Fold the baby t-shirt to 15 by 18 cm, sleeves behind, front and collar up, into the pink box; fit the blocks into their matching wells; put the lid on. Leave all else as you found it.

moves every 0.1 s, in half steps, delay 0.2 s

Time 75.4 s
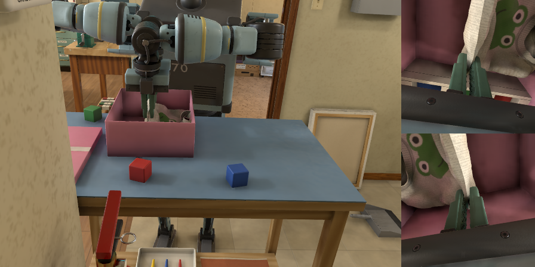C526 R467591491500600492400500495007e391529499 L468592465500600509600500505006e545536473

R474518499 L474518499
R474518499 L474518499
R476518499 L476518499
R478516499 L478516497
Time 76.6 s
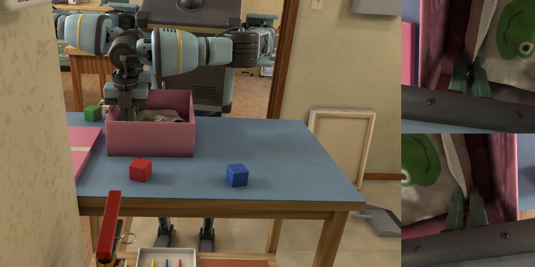C526 R453600491500600492400500495007e378536507 L454601464500600509600500505006e530543476

hold
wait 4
R502498500500500500508 L502498500500500500509
R504496501500500500515 L504496501500500500516e504492499
R506492501 L504492501e506490499
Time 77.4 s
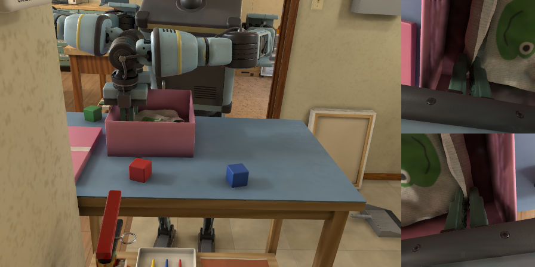C526 R453600491500600492400500495007e378536507 L454602464499600509600500505006e530543476

R504488501 L504488501e504492499
R502486500 L502484498e502490500
R500486500500500500503 L502480500500500500503
R500484498 L500476500
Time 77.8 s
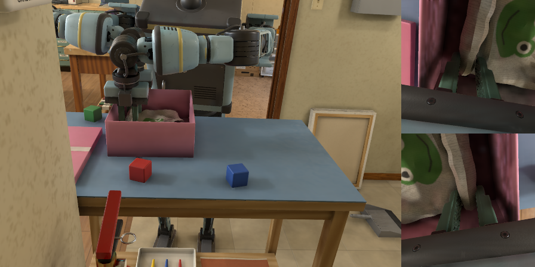C526 R454599491500600491400500495022e378535506 L455600464499600509600500505022e531542476

R500480500 L500476500500500500503
R500476500 L500472500
R500476500500500500505 L500466500500500500506
R500474500 L502462500
